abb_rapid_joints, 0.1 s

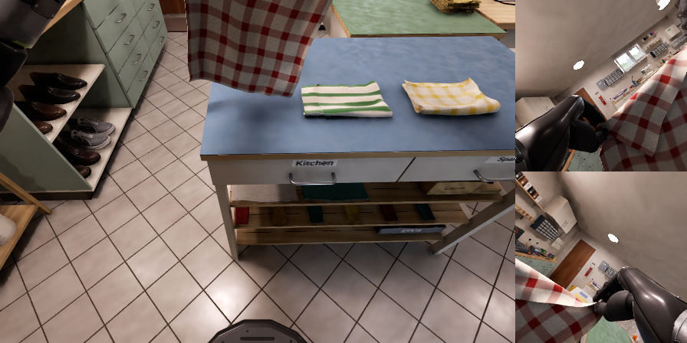R joints 126 35 -97 65 72 -28 34, 743 -194 1293, 73 20 -66, 64 17 75, 0, tips 16 38 125, 22 51 126, 3 49 126, -13 47 122, -28 49 109. L joints 103 24 -62 72 38 -52 40, 736 102 1240, 70 -15 -70, -69 14 -71, 0, tips 17 -43 122, 21 -58 125, 4 -57 124, -12 -54 122, -28 -56 110. Torso joints 228. Base. Head 0 46. Camera 125 -1 1308, 62 0 -79, 0 -100 0
T_ROB_R: MoveAbsJ [125.6,35.1,-97.3,65.0,72.1,-28.2,33.7], vmax, fine, tool0;
T_ROB_R: g_MoveTo 0.0;
T_ROB_R: Set_thumb [15.9,38.4,125.4];
T_ROB_R: Set_index [21.8,50.9,125.9];
T_ROB_R: Set_middle [3.1,48.6,126.1];
T_ROB_R: Set_ring [-12.7,47.2,121.9];
T_ROB_R: Set_little [-28.0,49.0,109.5];
T_ROB_L: MoveAbsJ [102.6,24.3,-62.0,72.4,37.9,-52.3,40.4], vmax, fine, tool0;
T_ROB_L: g_MoveTo 0.0;
T_ROB_L: Set_thumb [17.0,-43.2,122.1];
T_ROB_L: Set_index [20.6,-58.4,124.8];
T_ROB_L: Set_middle [4.2,-57.4,124.1];
T_ROB_L: Set_ring [-12.4,-54.3,121.5];
T_ROB_L: Set_little [-27.7,-56.4,109.6];
Set_torso [227.9];
Set_base [0.0,0.0,0.0];
Set_head [-0.1,45.8];

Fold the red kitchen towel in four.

T_ROB_R: MoveAbsJ [122.9,39.4,-99.1,73.8,60.6,-27.1,45.5], vmax, fine, tool0;
T_ROB_R: Set_thumb [16.6,55.1,119.7];
T_ROB_R: Set_index [20.3,40.4,122.0];
T_ROB_R: Set_middle [4.0,44.0,123.7];
T_ROB_R: Set_little [-27.8,49.3,109.4];
T_ROB_L: MoveAbsJ [98.2,27.6,-64.0,79.3,33.4,-51.9,46.4], vmax, fine, tool0;
T_ROB_L: Set_thumb [16.3,-48.2,120.0];
T_ROB_L: Set_index [20.4,-52.8,122.8];
T_ROB_L: Set_middle [4.3,-57.1,124.3];
Set_base [0.2,0.0,0.0];
